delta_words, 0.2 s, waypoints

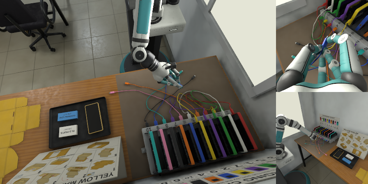R 186 655 321, 77 54 -35, -64 70 -32, 0, tips 0 -8 146, 35 -12 146, 5 -1 148, -3 6 150, -10 -3 148. Base. Camera 1599, -2 92 39, 100 2 0

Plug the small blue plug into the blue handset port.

R right 2 down 2 near 19 tipaway 4 cw 6 tipright 6 open 1t500507496i492504497m489492493r510485491l515505491 B500500500
